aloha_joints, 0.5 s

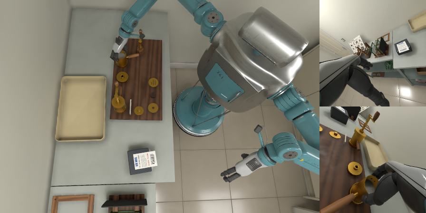R joints 84 98 -94 105 88 -36 -1, 422 -509 100, 1 0 -100, 99 14 1, 51, tips 15 12 124, 22 78 125, 4 79 125. L joints 128 69 -90 126 84 -86 57, 441 280 338, 0 0 -100, -100 0 0, 96, tips 15 12 123, 21 -106 124, 4 -106 125. Torso joints 297. Base. Camera 725 49 1142, -25 -17 -95, -76 65 9
[2.241, 1.203, -1.577, 2.196, 1.475, -1.506, 0.998, 1.00, 0.015, 0.012, 0.123, 0.021, -0.106, 0.124, 0.004, -0.106, 0.125, 1.471, 1.716, -1.640, 1.833, 1.539, -0.620, -0.023, 0.53, 0.015, 0.012, 0.124, 0.022, 0.078, 0.125, 0.004, 0.079, 0.125, 0.297, 0.000, 0.000, 0.000]

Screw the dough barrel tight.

[2.238, 1.198, -1.579, 2.194, 1.472, -1.505, 1.000, 1.00, 0.015, 0.012, 0.123, 0.021, -0.106, 0.124, 0.004, -0.106, 0.125, 1.467, 1.661, -1.672, 2.036, 0.782, -0.941, 1.242, 0.38, 0.018, 0.049, 0.115, 0.020, 0.055, 0.120, 0.005, 0.065, 0.121, 0.297, 0.000, 0.000, 0.000]
